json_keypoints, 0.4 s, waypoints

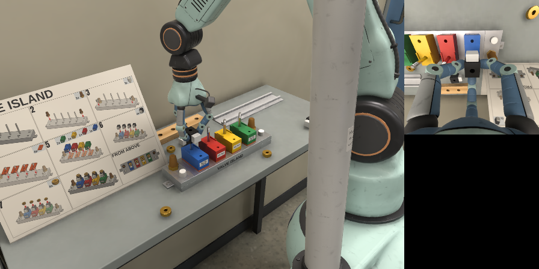R 362 121 122, -4 0 -100, 51 86 -2, 25, tips 0 -21 146, 20 12 146, -15 10 145. Base. Camera -241 555 586, 66 -52 -54, -63 -77 -3
{"arm": {"points": [367.6, 120.9, 242.2, 350.8, 101.0, 122.9, 374.0, 140.1, 121.8], "thumb": [0.0, -20.8, 146.1], "index": [19.5, 12.2, 146.3], "middle": [-15.4, 9.7, 145.3]}, "base": [0.0, 0.0, 0.000]}

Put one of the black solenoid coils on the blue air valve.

{"arm": {"points": [367.4, 120.9, 236.2, 354.6, 107.4, 116.7, 370.2, 133.7, 116.0], "thumb": [0.0, -8.2, 140.3], "index": [3.5, -0.7, 137.3], "middle": [-4.3, 3.7, 140.1]}, "base": [0.5, -0.3, 0.000]}
